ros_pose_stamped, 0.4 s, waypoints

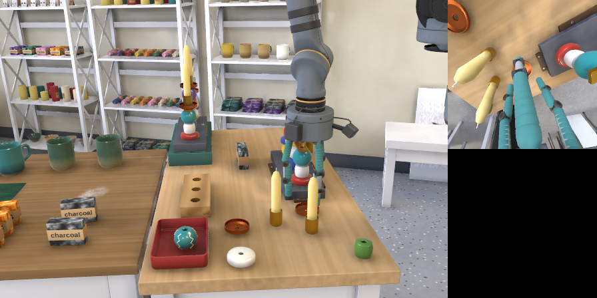R 438 149 54, 0 0 -100, 91 -42 0, 71. Base. Camera -155 914 519, 71 -61 -35, -66 -75 -3
pose: {position: {x: 0.4379, y: 0.1488, z: 0.0542}, orientation: {x: 0.843, y: 0.538, z: 0.000, w: 0.000}}
gripper: {position: 0.0710}
base: {forward: 0.0000, left: 0.0000, turn_left: 0.000}

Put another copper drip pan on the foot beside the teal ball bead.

pose: {position: {x: 0.4385, y: 0.1476, z: 0.0149}, orientation: {x: 0.843, y: 0.538, z: 0.000, w: 0.000}}
base: {forward: -0.0001, left: 0.0002, turn_left: 0.000}
